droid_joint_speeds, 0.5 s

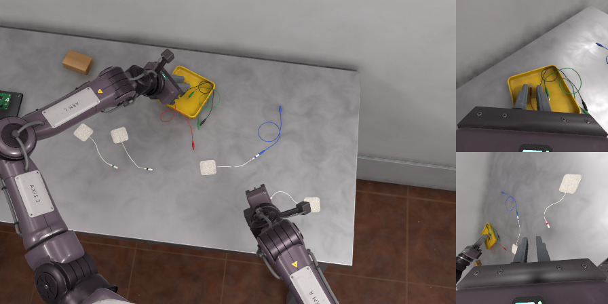R joints 99 17 -92 96 -55 -12 7, 538 127 84, 42 48 -77, -17 -79 -59, 16. L joints -43 108 23 85 -26 9 -78, 621 510 22, 68 -7 -73, -9 -100 0, 16. Torso joints 560. Camera 62 -177 1634, 29 26 -92, 74 -67 4

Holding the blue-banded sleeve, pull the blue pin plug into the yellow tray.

[-0.12, 0.12, 0.07, 0.16, 0.10, -0.27, 0.35, 0.85, 0.33, 0.04, 0.00, 0.12, -0.31, 0.00, 0.07, 0.85, 0.000]
